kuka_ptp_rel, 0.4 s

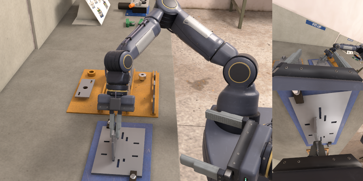R joints 19 57 58 97 -49 51 -35, 469 32 82, 0 50 -87, -100 -1 -1, 6. L joints 38 -32 -32 134 61 84 72, 262 309 323, 88 -47 -7, -44 -86 26, 110. Torso joints 506. Base. Camera 356 801 736, 5 -84 -54, -100 -7 2

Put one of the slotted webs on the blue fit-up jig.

R: PTP_REL {A1 0.06, A2 0.56, A3 -0.75, A4 0.38, A5 -0.60, A6 -0.95, A7 0.02}
R: GRIP(0.0)
